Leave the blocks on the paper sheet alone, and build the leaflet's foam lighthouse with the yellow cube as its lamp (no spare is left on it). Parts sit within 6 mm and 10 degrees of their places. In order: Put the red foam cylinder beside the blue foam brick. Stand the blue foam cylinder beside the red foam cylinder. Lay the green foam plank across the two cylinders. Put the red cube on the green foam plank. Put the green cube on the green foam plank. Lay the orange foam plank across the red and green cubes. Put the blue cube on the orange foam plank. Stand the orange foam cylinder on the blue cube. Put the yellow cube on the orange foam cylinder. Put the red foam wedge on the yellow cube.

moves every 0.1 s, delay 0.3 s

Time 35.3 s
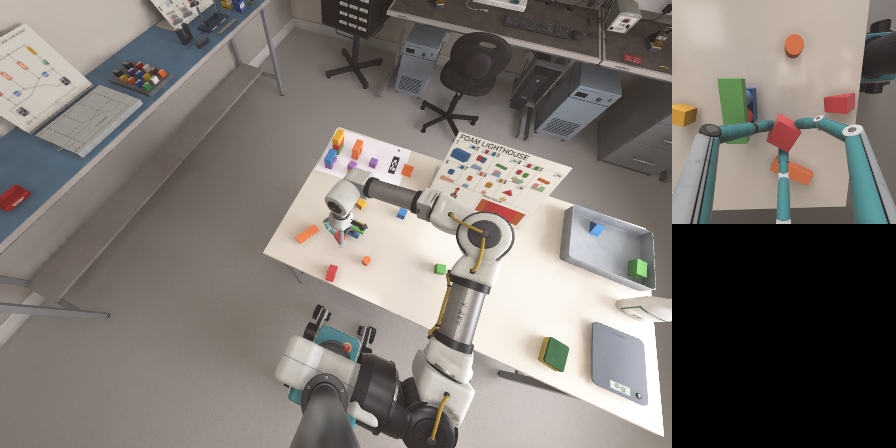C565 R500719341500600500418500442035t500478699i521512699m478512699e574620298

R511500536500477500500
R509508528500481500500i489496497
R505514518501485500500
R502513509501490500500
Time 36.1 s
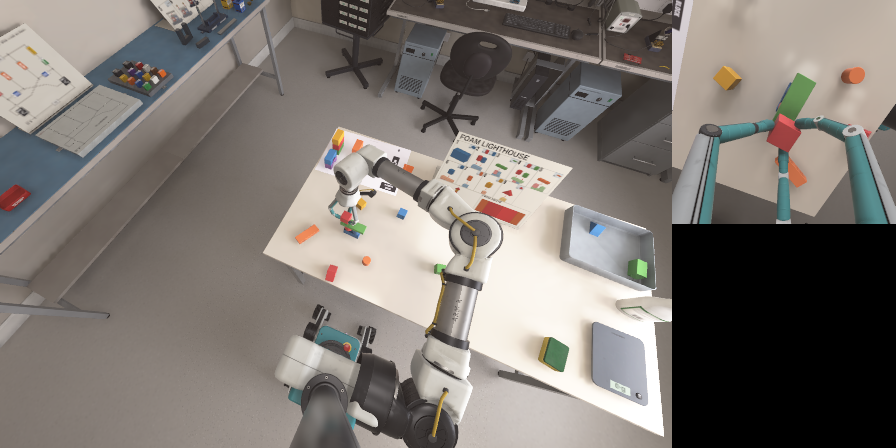C565 R506715358500600499453499412035t500478699i521512699m477512699e573627301

hold
R499500499
R499501499
R499504499
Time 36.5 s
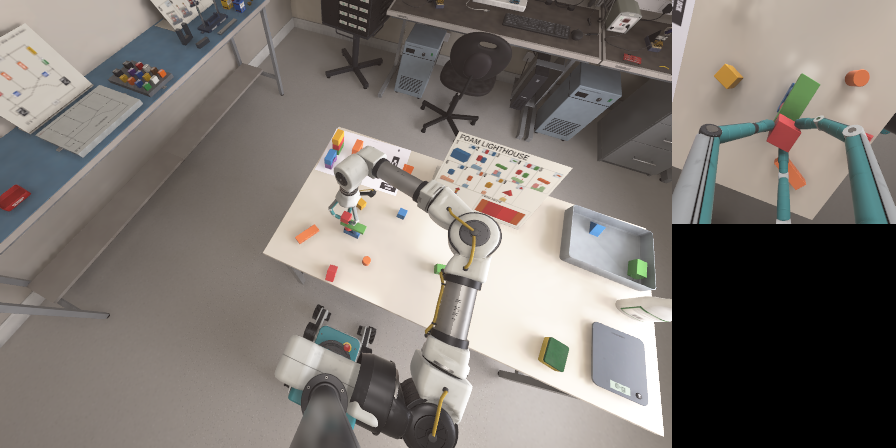C565 R507716359500600500454500411035t500478699i521512699m477512699e573627301

R499506499
R499507499
R499507499
R499507499
hold
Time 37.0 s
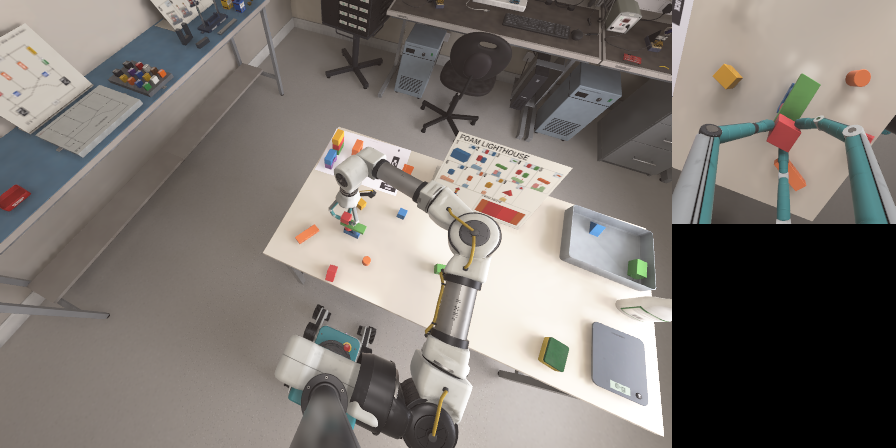C565 R507717359500600500454500411035t500478699i521512699m477512699e573628301

hold
hold
Rt500503499i492497498m509497498
Rt500501499i497499499m503499499
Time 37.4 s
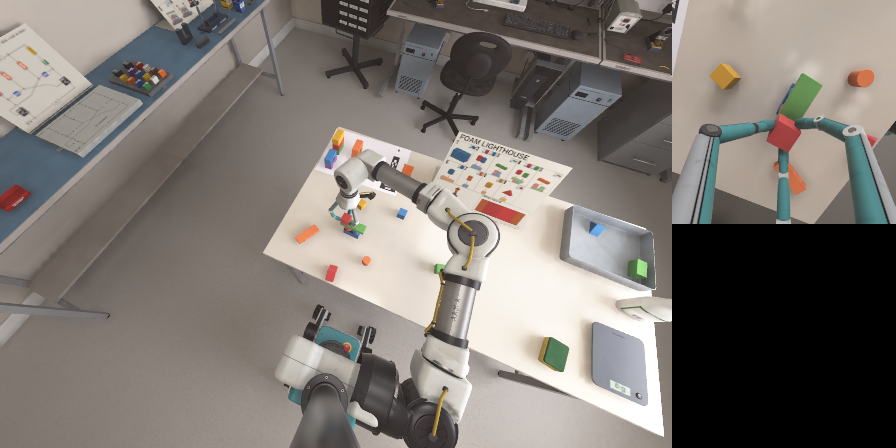C565 R507720359500600500454500411035t500478699i521512699m477512699e573629301

R499499499t500499500i501500500m499500500
Rt500499500i501501500m499501500
Rt500498500i501501500m499501500
Rt500497500i502501500m498501500
Rt500494500i504503500m496503500
Rt500491501i507504500m494504500
Rm496503500
R499493500t500495501
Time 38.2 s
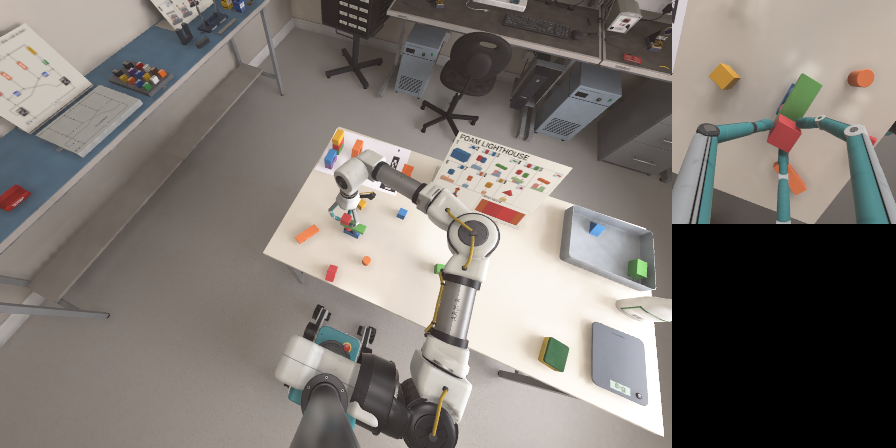C565 R507720359500600500454500411040t500475699i523513700m475513699e573629301

R499483500t500493500i506503500m495503500
R501470498500501499500t500488500i510506500m490506500
R506457496500505499500t500485500i513508500m487508500e505476490
R518456490500510500500e516474484
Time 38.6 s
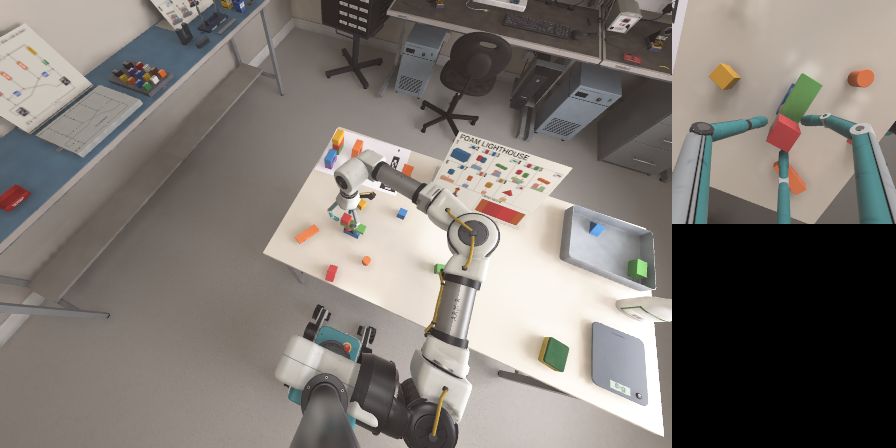C565 R507719359500600500454500411055t500466700i530517700m470517699e573629301

R536465481500516500500i505503500
R552480474500520500500
R562493469500523500500
R565502468500524500500
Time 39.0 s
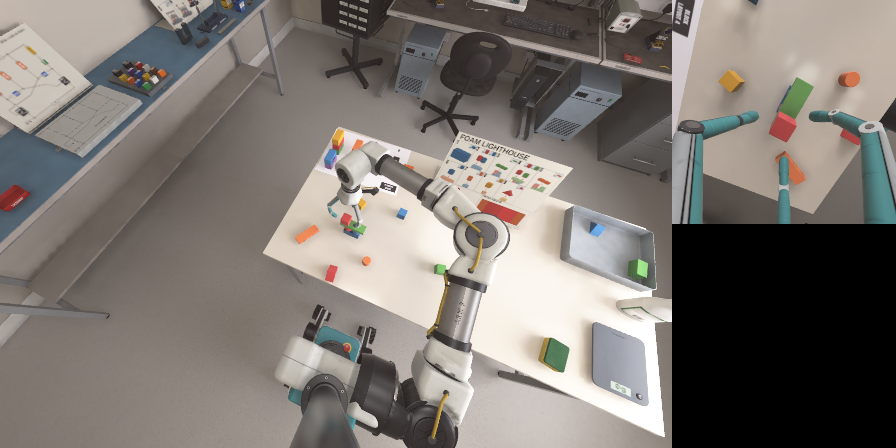C565 R510706357500600500449500414086t500450700i543525700m457525699e577620296

R565508467499524500500
R564512467499524500500
R564514468499524500500e546503459
R563516468499524499500
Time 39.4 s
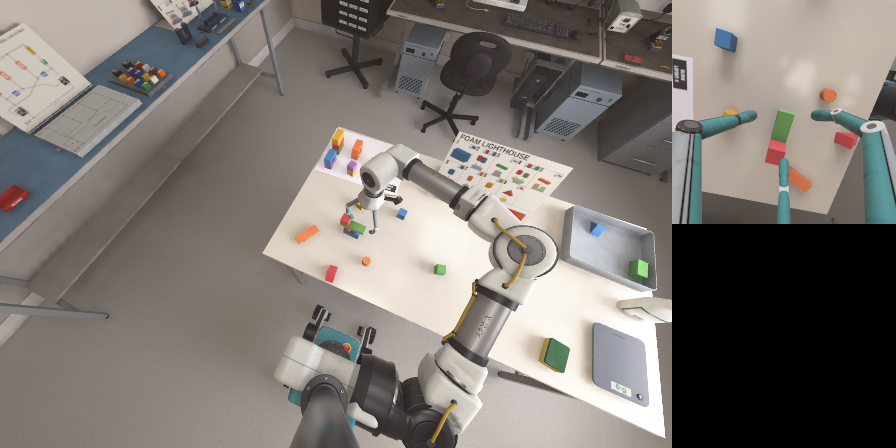C565 R527704349500600501432501427087t500450700i543525700m457525699e591617287

R563517468499524499500
R563518468500524499500
R563519468500524500500
R563520468500524500500
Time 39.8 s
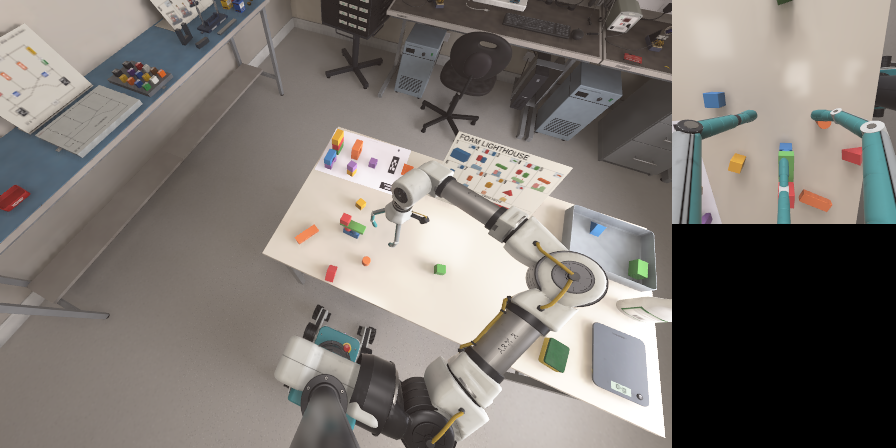C565 R547708339500600501415500448087t500450700i543525700m457525699e606618274

R563521468499524500500e533516450
R562522468499524500500
R562522469499524499500e529527450
R559524470500523499500
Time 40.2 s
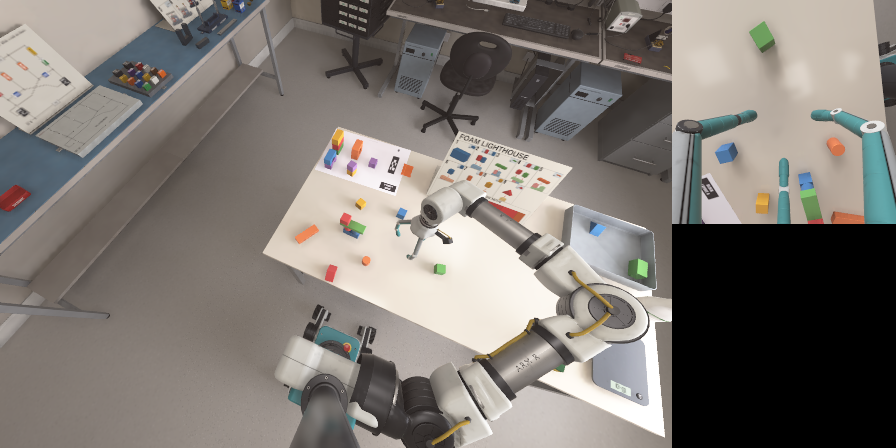C565 R568715329500600501404500472087t500450700i543525700m457525699e619622258

R554524472500521499500
R545524477500518499500
R532522483499515499500
R520517489499510499500
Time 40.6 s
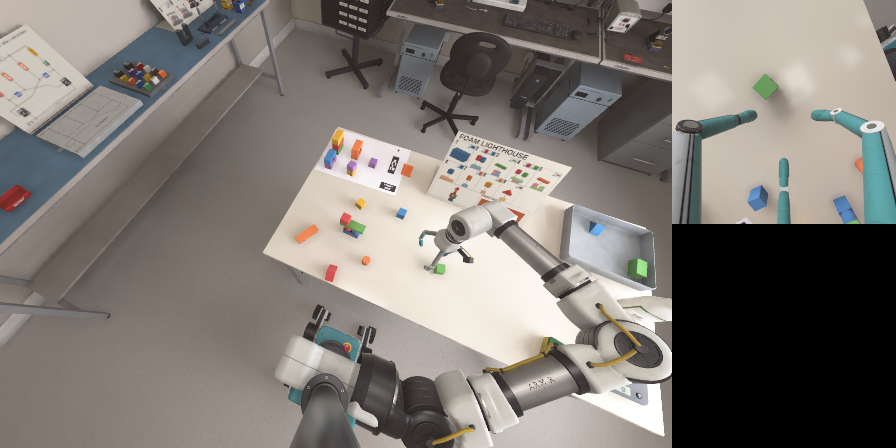C565 R588722320499600500400499499087t500450700i543525700m457525699e628629243

R509510494500506499500
R503504497
R500500499500501500500
R499499500
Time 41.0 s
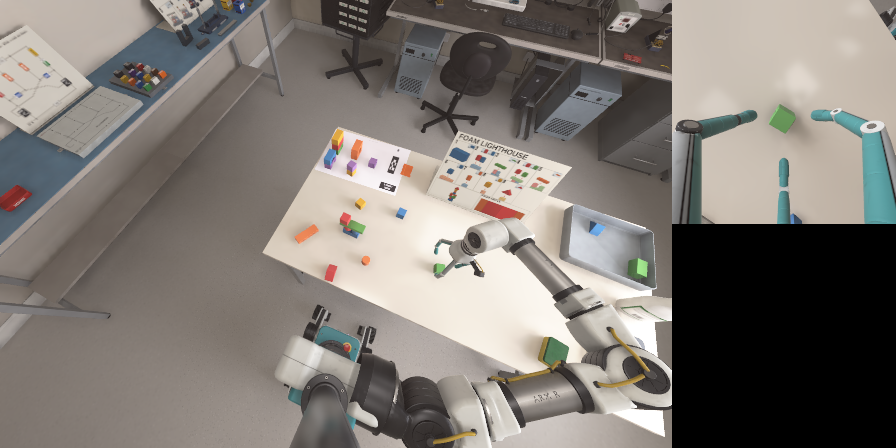C565 R600730314500600500401500516087t500450700i543525700m457525699e631635234

hold
R498500499t500503500i498498500m503499500
R498508499t500508500i493496500m507496500
R497517499t500512500i490494500m510494500
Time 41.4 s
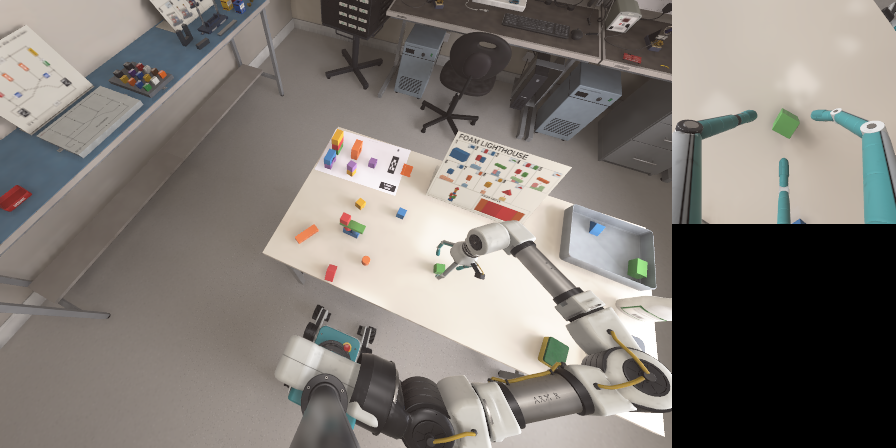C565 R601731313500600500402500519087t500450700i543525700m457525699e632635233

R498523500t500512500i490494500m510494500
R498523500t500512500i489494500m510494500
R499518500t500512500i489494500m510494500
R499513499t500512500i489494500m510494500
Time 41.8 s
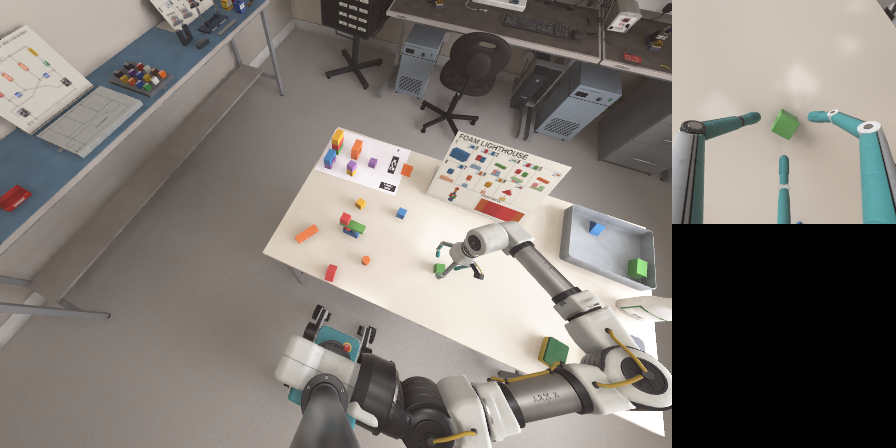C565 R601734313500600500402500519073t500458700i537522700m463522699e632636234

Rt500511500i489494500m510494500
Rt500506500i495497500m504498500
Rt500501499i497498499m503499499
R499500500t500504498i492496497m508496497
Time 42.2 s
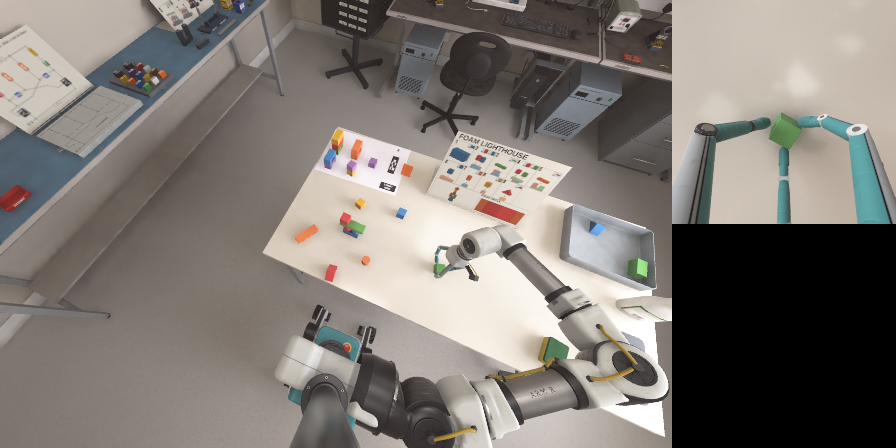C565 R601740313500600500402500519042t500474700i524514700m475514699e632639235

Rt500506498i491495497m510495497
hold
R498494500t500505499m509496498
R497484500500501500500i491496497
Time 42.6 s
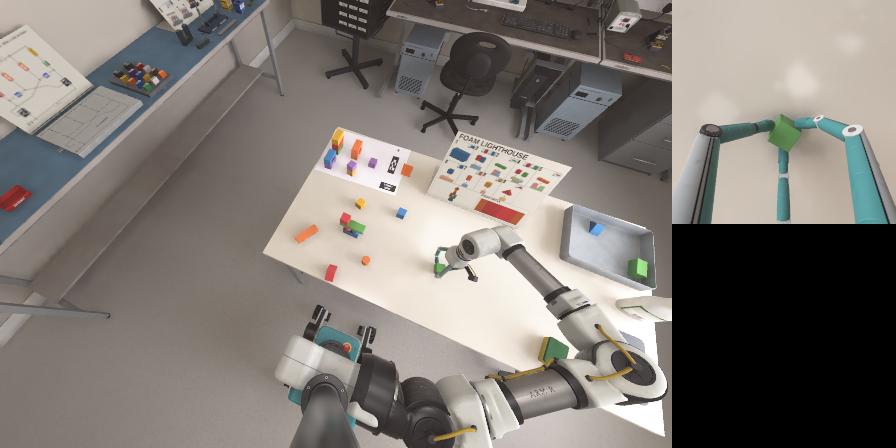C565 R601741313500600500402500519035t500479699i521512700m477512699e632639235

R488475505500502500500
R474469511500503500500
R459468518500504499500
R447470524500505499500
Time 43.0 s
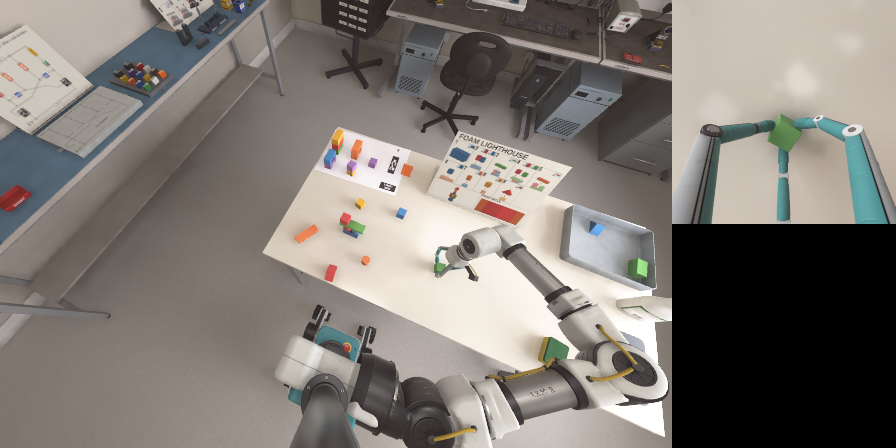C565 R601739313500600500402500519034t500479699i521511699m478512699e632639235

R440472527500505500500
R436475529500506500500e477483549
R435477530500506500500e474481549
R434478530500506500500e469482551
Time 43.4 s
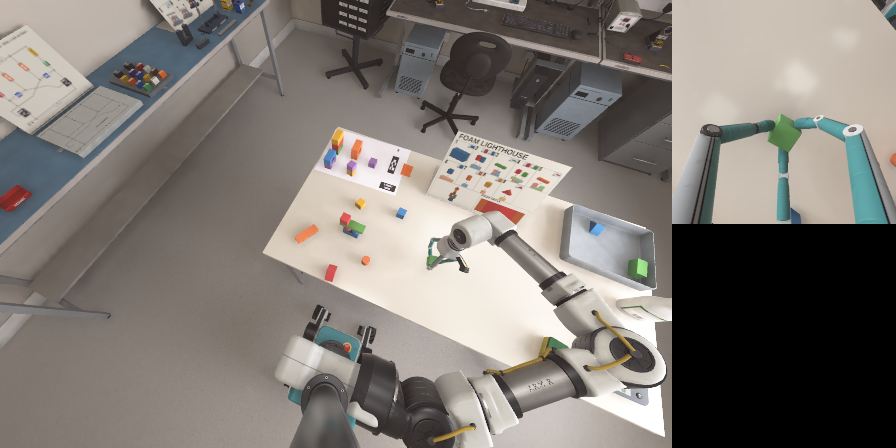C565 R588729319500600500403500524034t500479699i521511699m477512699e629634242

R434479529500506500500i491497498e468484548
R434480530500506501500e464486548
R434481530501505501500
R434482530501506501500
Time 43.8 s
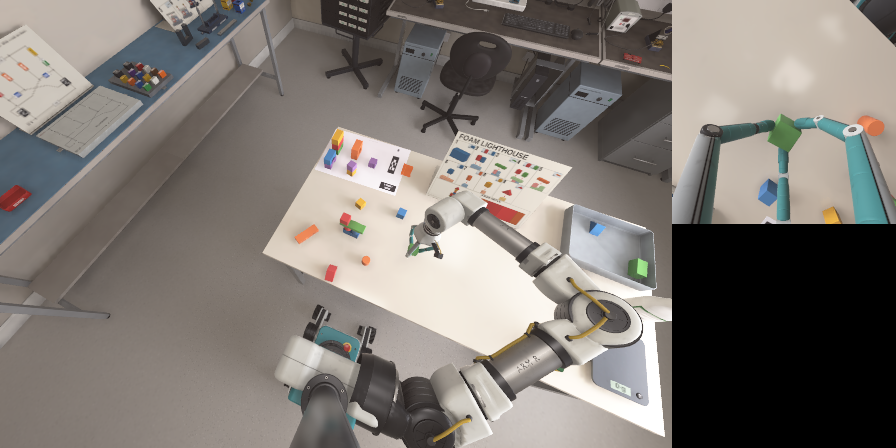C565 R568722329501600500405501530034t500479699i521512699m477512699e621628258

R433484530501506500500
R433485530500506500500
R435488529500505500500
R439491527500505500500
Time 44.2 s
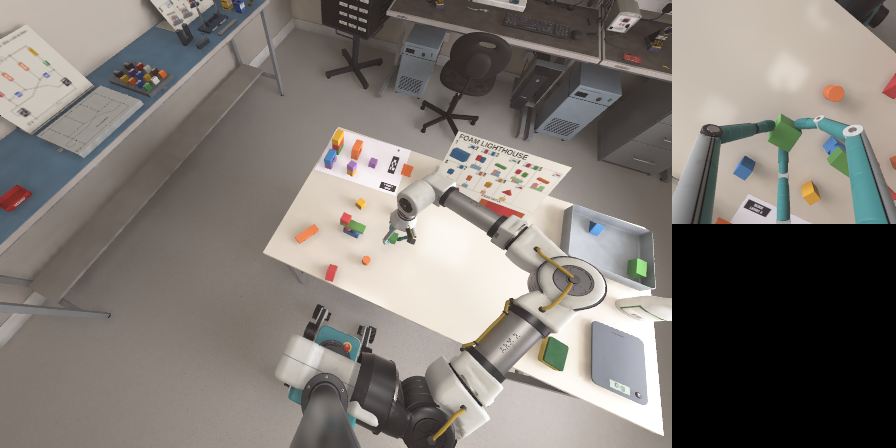C565 R548717339500600500407500536034t500479699i521512699m477512699e609623274

R449498522501504500500
R463506516501503500500
R478509509501502501500
R489508504t500504499i490497498m510497498
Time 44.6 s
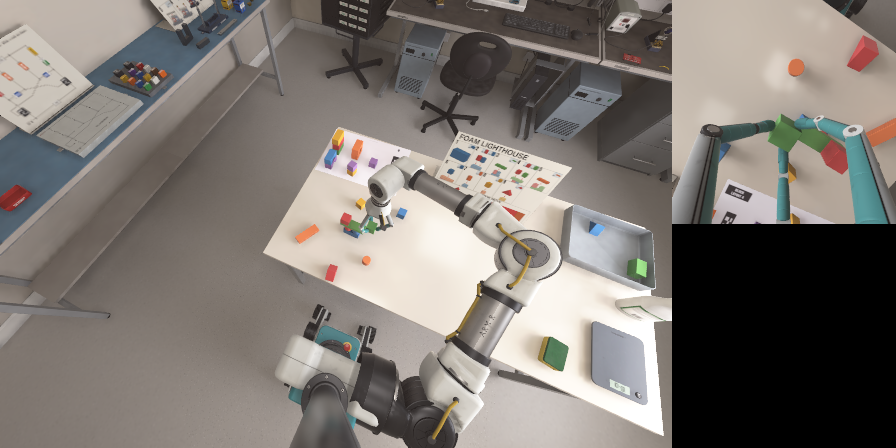C565 R527714349501600499409501542034t500479699i521512699m477512699e590622290

hold
hold
hold
hold
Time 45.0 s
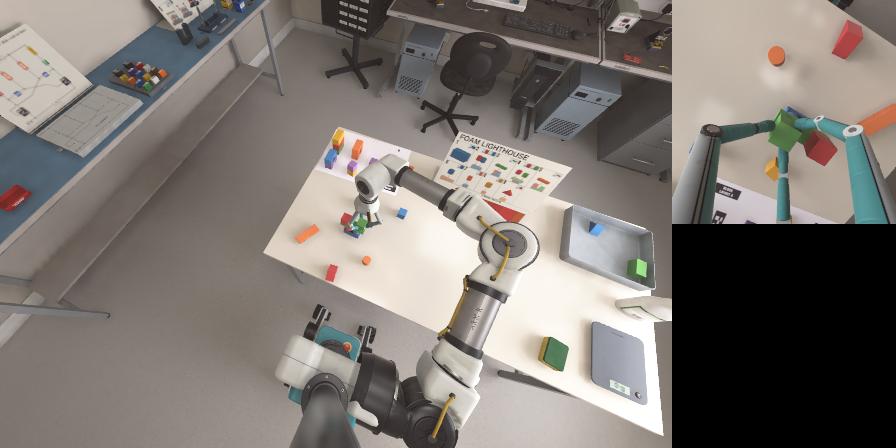C565 R522716351500600500410500544034t500479699i521512700m477512699e586624293

R499500499
R499502499
R499504499
R499506499
R499507499
R499507499
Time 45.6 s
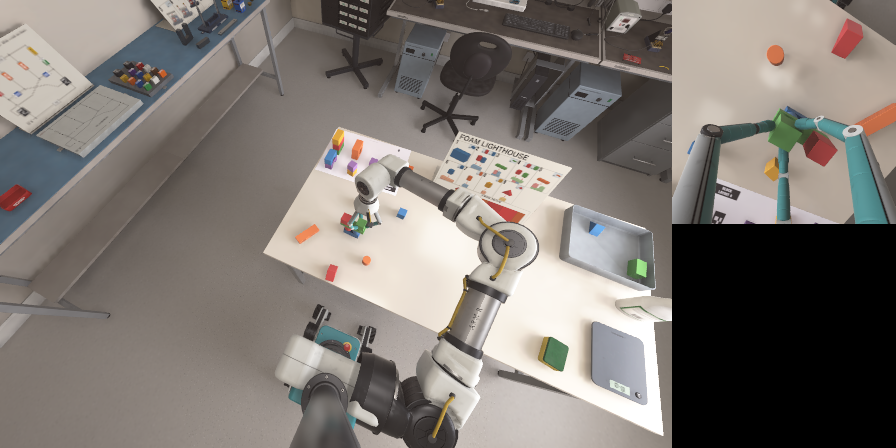C565 R521717351500600500410500544034t500479699i521512700m477512699e586624294

R499505500
hold
hold
R498500499
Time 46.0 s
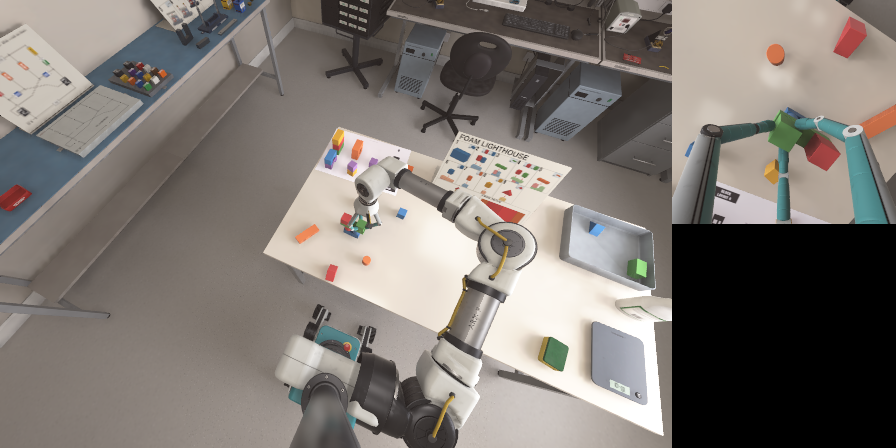C565 R522719351500600500410500544034t500479699i521512700m477512699e586625294

hold
hold
Rt500502499i494498498m507498498
R499499500t500501500i499499500m502500500
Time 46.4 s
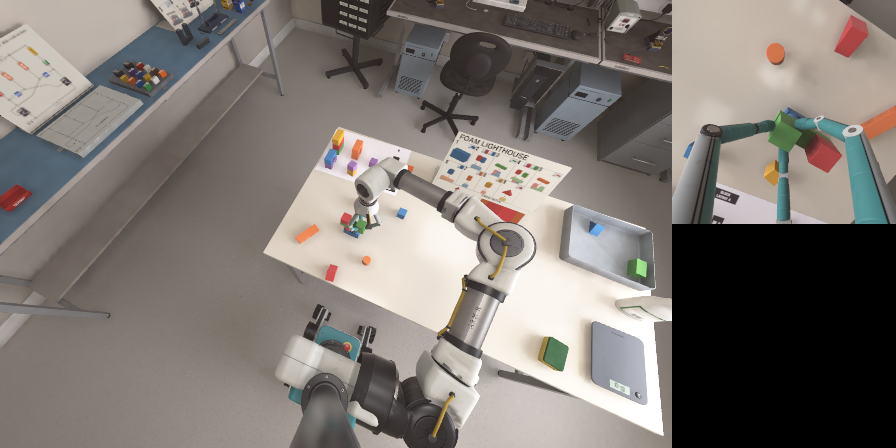C565 R522720352500600500410500544034t500479699i521512700m477512699e586625294

Rt500499500i501500500m499500500
Rt500499500i501501500m499501500
Rt500498500i501502500m498501500
Rt500497500i502502500m498502500
Rt500492500i505503500m495504500
Rt500490500i507503500m494504500
Rt500492500m496502500
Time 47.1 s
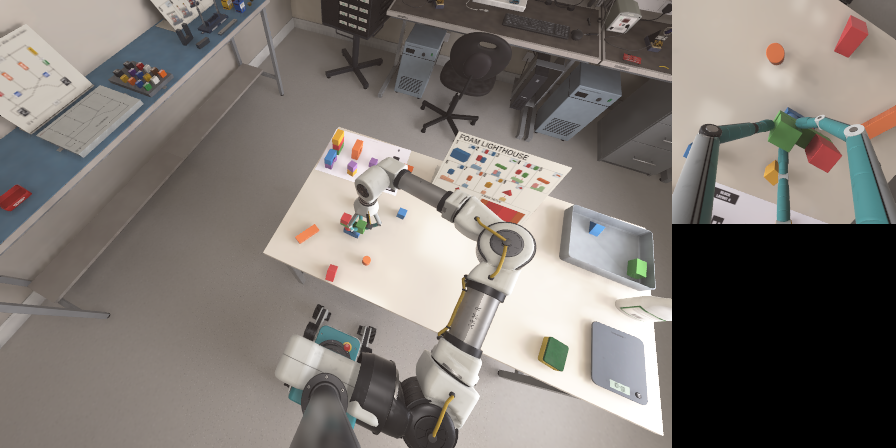C565 R522720352500600500410500544038t500478699i523513700m476513699e586625294

R498494499i502501500m499501500
R498484499t500493501i505503500m496503500
R497476499500497499500t500488501i509506500m491506500
R495474499500491499500t500484500i514508500m487508500
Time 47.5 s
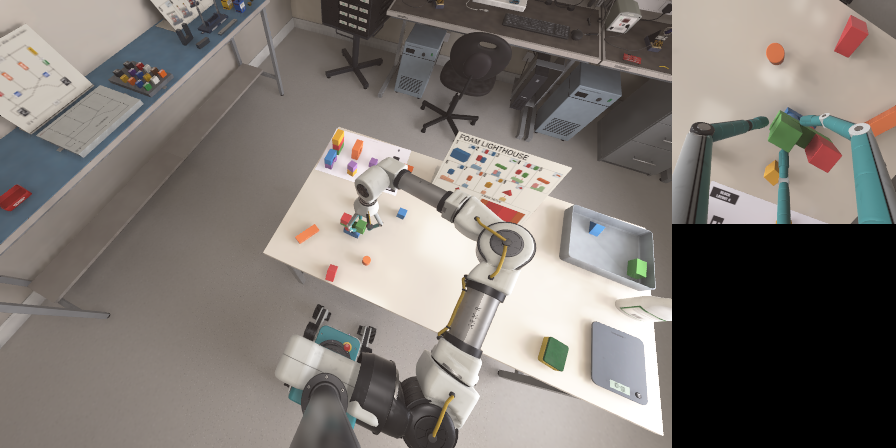C565 R522720352500600500410500544054t500467699i529517700m470517699e586625294

R491478499500485499500t500484500i514508500m486508500
R485483499500480500500
R480487499500477500500
R477490499500475500500
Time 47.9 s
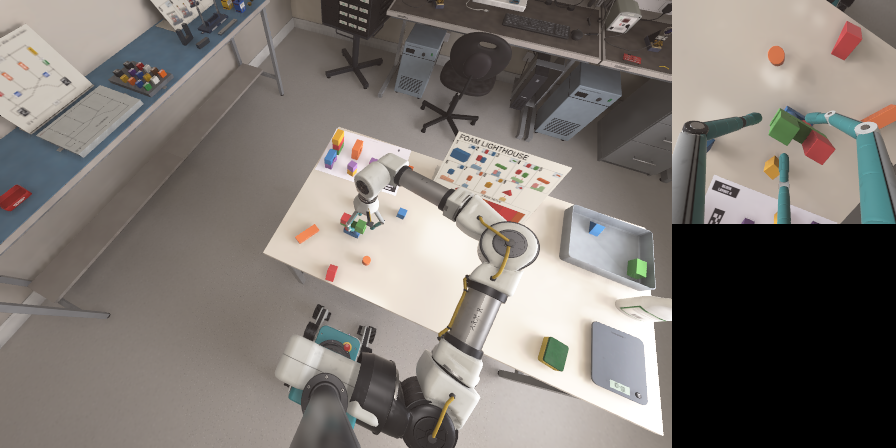C565 R521714351500600500409500541076t500455700i538522700m462522700e586623293

R475493499500474500500
R475495499500475500500
R475496500500475500500
R475497499500475500500
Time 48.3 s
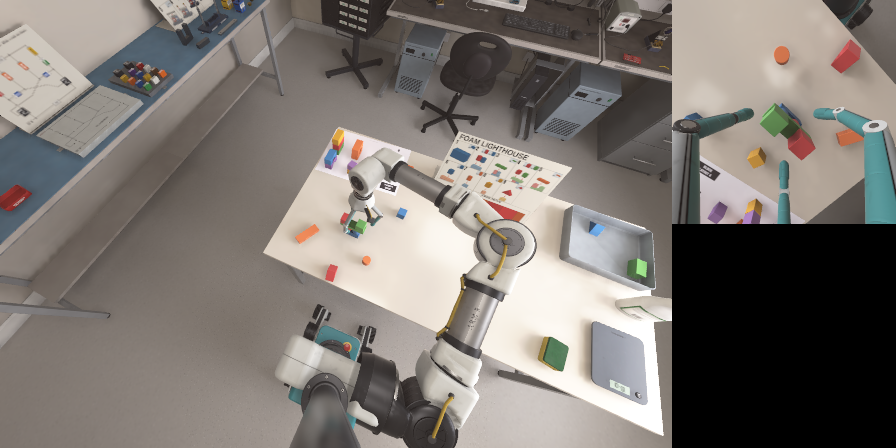C565 R516710351500600500402500519097t500445700i547527700m453527699e583622295

R475497499500475500500
R475498499500475500500
R475498499500475500500
R474498499500475500500e483502508
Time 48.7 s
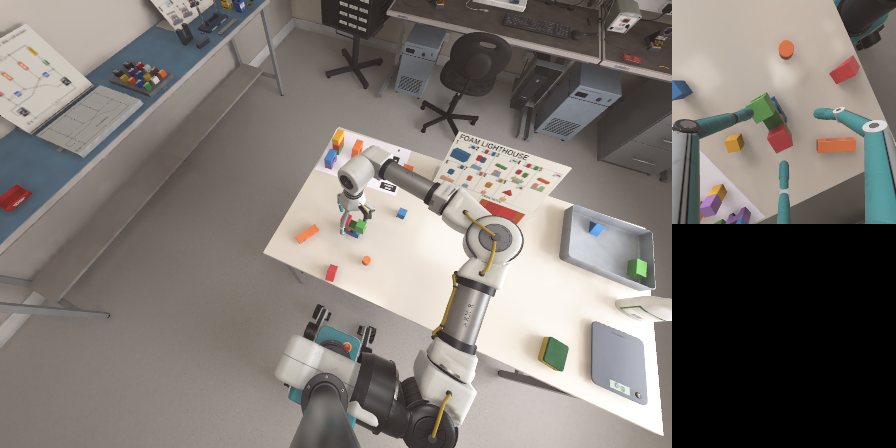C565 R509708351500600500400500491097t500445700i547527700m453527699e578623297

R474499499500475500500
R474499499501475500500
R475499500501475500500
R475500499500474500500
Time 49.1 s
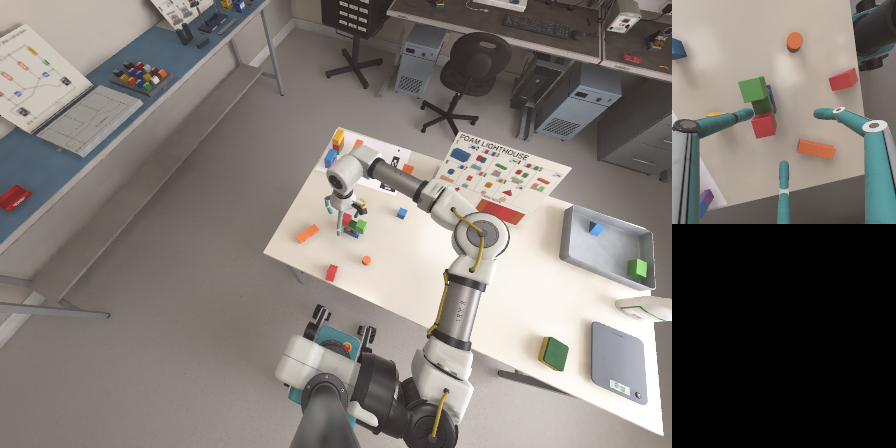C565 R501708351500600500407500463097t500445700i547527700m453527699e573624300

R475500499500474500500
R474501499500475500500
R475502499500475500500
R475503499500475500500
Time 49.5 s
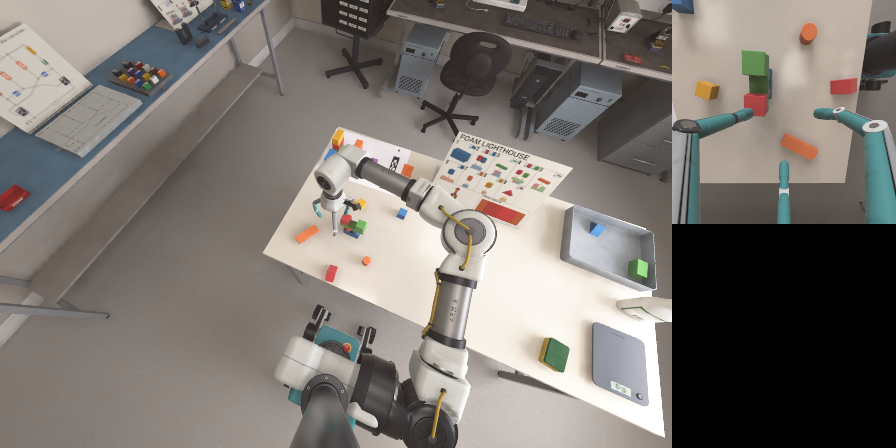C565 R493707351500600500421500439097t500445700i547527700m453527699e567624302

R475504499500475500500
R476506499500475500500
R476508499501475500500
R477509499501475500500
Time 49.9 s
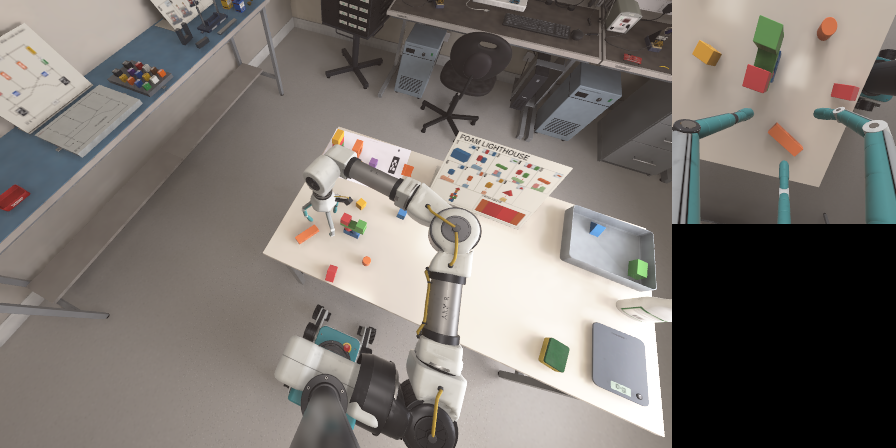C565 R486708350500600500441500419097t500445700i547527700m453527699e561627304

R477510499500475500500
R478512499500475500500
R480514499500475500500
R481516499500475500500
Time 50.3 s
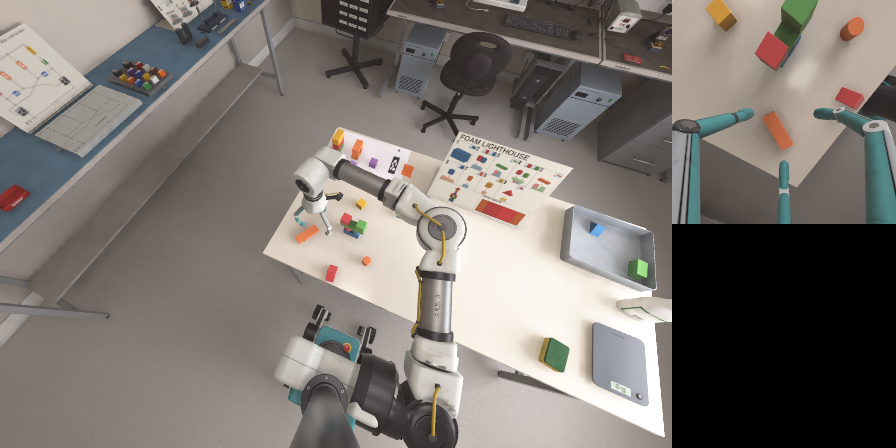C565 R478710350500600500466500406097t500445700i547527700m453527699e555629306

R483517499500475500500
R485518499500475500500
R487520499501475500500
R489521499501475500500
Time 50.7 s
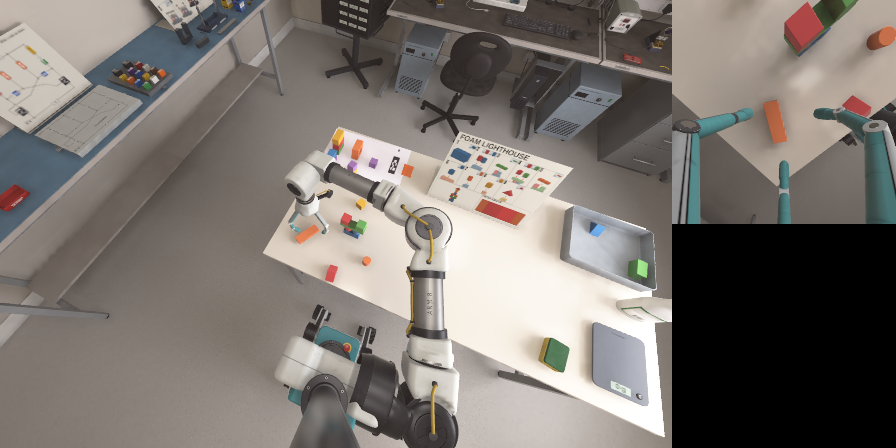C565 R472715350500600500493500400097t500445700i547527700m453527699e549633308

R491522499500474500500
R493522499500474500500
R495522499500475500500
R496521499500478500500
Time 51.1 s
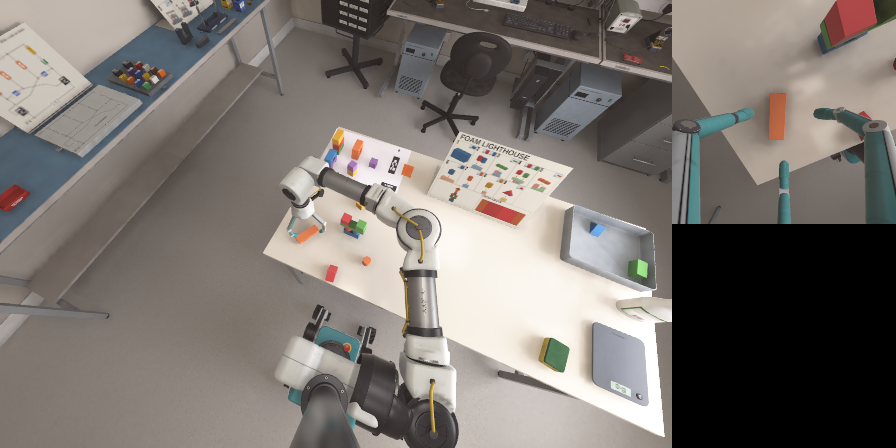C565 R468721350500600500521500402097t500445700i547527700m453527699e546638309

R498518500500481500500
R498514499500484500500
R499509499500489500500
R499505499
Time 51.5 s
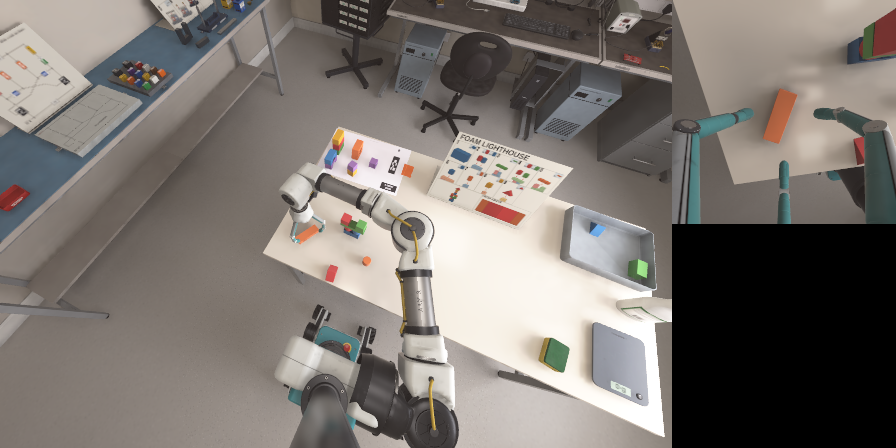C565 R466728350501600500547500412097t500445700i547527700m453527699e544643309

R500502499501497500500
hold
hold
hold
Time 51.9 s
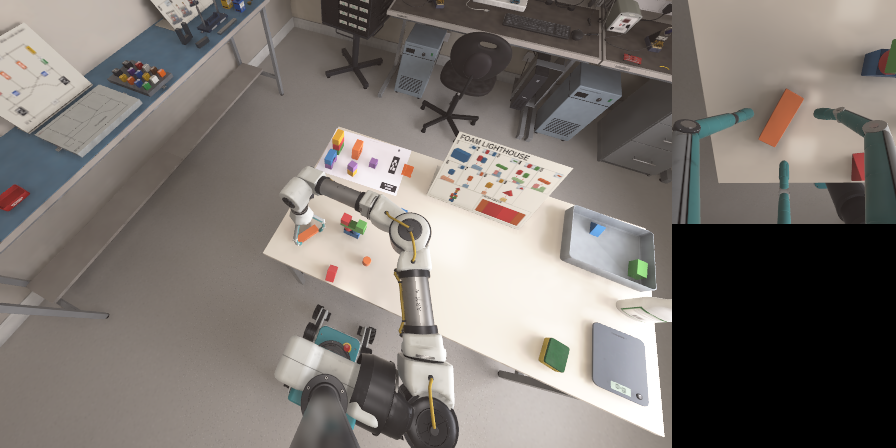C565 R466732350501600500559499419097t500445700i547527700m453527699e544645310

R499509499t500502500i498499500m502499500
R499519499t500507500i493496500m507496500
R499526499t500511500i490494500m510494500
R500526500t500512500i490494500m510494500
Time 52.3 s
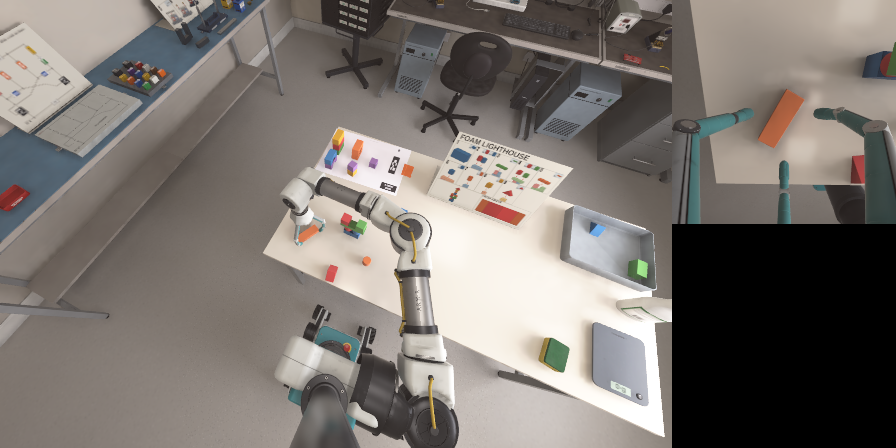C565 R466733350500600500560500420097t500445700i547527700m453527699e544645310

R500521500t500512500i490494500m510494500
R499515499t500512500i489494500m510494500
R499508499t500513500i489494500m510494500
Rt500503499i497499499m502499499
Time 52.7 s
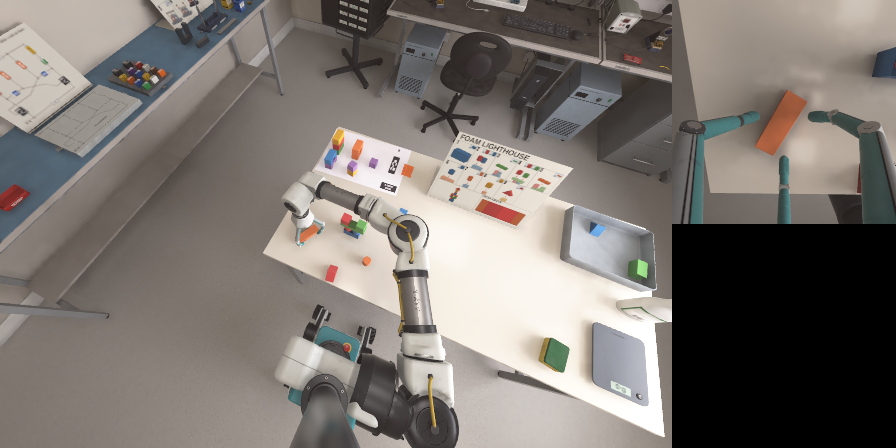C565 R466739350501600500560500420075t500455700i538522700m462522700e543649310

Rt500506499i494496499m506496499
Rt500501500i497498500m504498500
Rt500499500m503498500
Rt500502500i499499500m500499500
